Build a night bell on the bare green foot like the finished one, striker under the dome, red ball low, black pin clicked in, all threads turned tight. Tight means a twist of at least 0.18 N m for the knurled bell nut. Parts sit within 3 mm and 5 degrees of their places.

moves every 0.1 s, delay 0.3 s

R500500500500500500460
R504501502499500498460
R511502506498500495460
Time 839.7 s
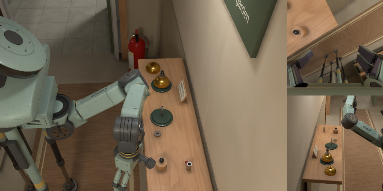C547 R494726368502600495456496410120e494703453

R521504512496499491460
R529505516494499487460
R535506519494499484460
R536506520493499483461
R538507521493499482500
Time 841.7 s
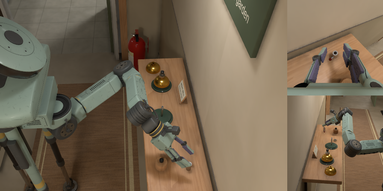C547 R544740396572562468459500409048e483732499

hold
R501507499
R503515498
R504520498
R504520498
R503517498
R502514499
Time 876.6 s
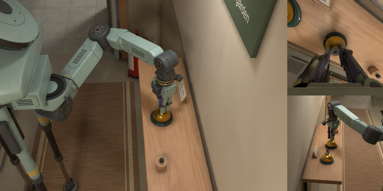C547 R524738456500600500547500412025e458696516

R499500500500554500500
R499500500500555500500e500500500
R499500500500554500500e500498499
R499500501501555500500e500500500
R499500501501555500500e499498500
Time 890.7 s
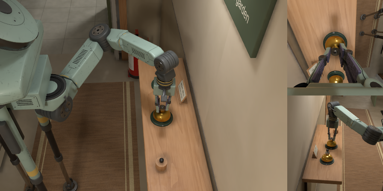C547 R524739456500600500401500516025e459696516

R500500501500555500500e499498500
R500500501500555499500e498497500
R500500501500555499500e498499501
R500500501500556500500
R500500501500555500500
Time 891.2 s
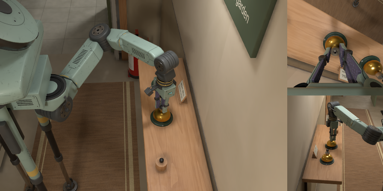C547 R523739456500600500459500591025e459696516

R500500501500552500500
R500500501500533500500
hold
hold
hold
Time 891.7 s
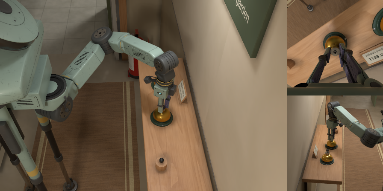C547 R523739456500600500550500586025e460700517

R500500500500488500510
R500500500500475500509
R500500500500460500500e494485499
R501500500500449500500
R500500500500444500500
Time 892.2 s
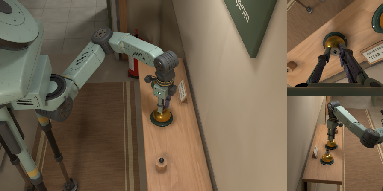C547 R523739456500600500545500589028e460701517

R500500500500442500500
R500500500500443500500
R500500500500442500500
R500500500500443500500e495490499
R500500500500443499500e497494499
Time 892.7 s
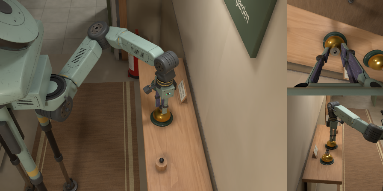C547 R524739456500600500455500589034e457693516

R500500500500443499500e500502501
R500500500500442500500e499499500
R500500500500442500500e501503501
R500499500500443500500
R500500500500442500500e499499500
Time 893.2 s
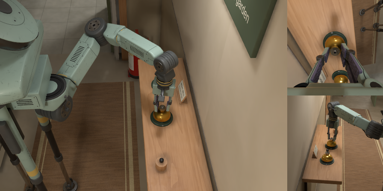C547 R523739456500600500400500508034e455688515

R500500500500442500500e499499500
R500501500500442500500e501504501
R500499500500443500500e500500500
R500500500500443500500e500502501
R500500500500442500500e499498500
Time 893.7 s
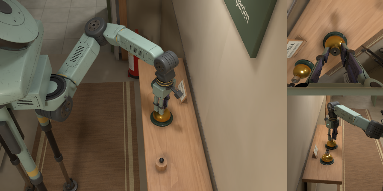C547 R524739456500600500442500418034e455687515

R500500500500442500500e500501501
R500499500500443500500e500500500
R500500500500442500500e500502501
R500500500500442500500e500500500
R500500500500443500500e501501500
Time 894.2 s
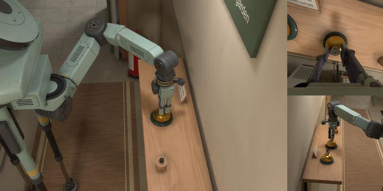C547 R523739456500600500540500408034e455687515

R500500500500446500500e501501500
R500500500500465500500
hold
R500500500500498500500
hold
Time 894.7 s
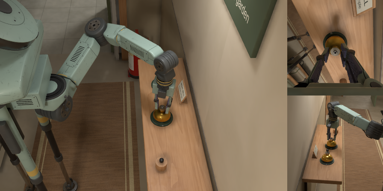C547 R524739456500600500597500476034e455688515

hold
R500500500500500500466
hold
hold
hold
hold
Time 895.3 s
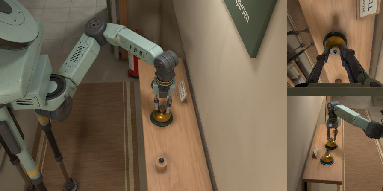C547 R524739456500600500599500488031e455687515

hold
hold
hold
R500500500500502500500
R500500500500511500500
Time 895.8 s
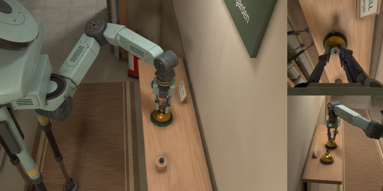C547 R523739456500600500599500488025e455687515

R500500500500522500500
R500500500500537500500
R500500500500548500500
R500500500500552500500e508521503
R500500500500554500500e507517502
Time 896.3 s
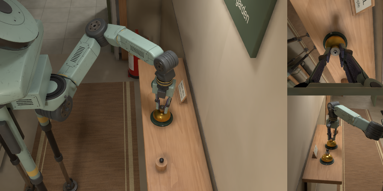C547 R523739456500600500594500466025e456689515

R500500500500555500500e502504500
R500500500500553500500
R500500500500553500500e500500500
R500500500500553500500e499498500
R500500500500553500500e500500500
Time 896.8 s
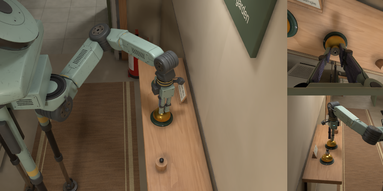C547 R524739456500600500527500404025e458696516

R500500500500554500500e499498500
R500500500500553500500
R500500500500553500500e500500500
R500500500500554500500e499499500
R500500500500554500500e500500500
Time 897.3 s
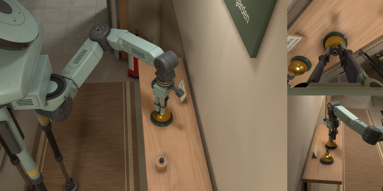C547 R524739456500600500436500423025e458696516

R500500501500553500500e499498500
R500500501500553500500
R500500501500554500500e499499500
R500500501500555500500e499498500
R500500501500553500500e500500500
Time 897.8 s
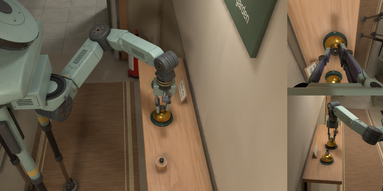C547 R524739456500600500400500507025e458696516

R500500501500552500500e499496499
R500500501500542500500
R500500501500530500500
R500500501500524500500
R500500501500524500500e502504500
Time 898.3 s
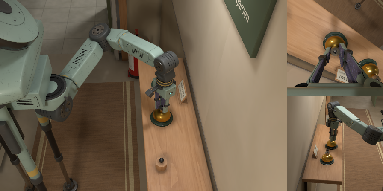C547 R524739456500600500448500586025e458696516

R500500501500524500500e497492499
R500500501501522500500
R500500501501515500500e498494499
hold
R500500501500502500500
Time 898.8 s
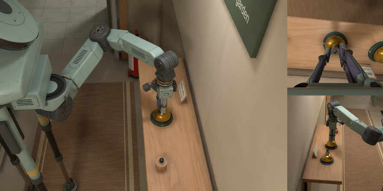C547 R524739456500600499484501599025e459696516

hold
R500500501500500500516
hold
hold
hold
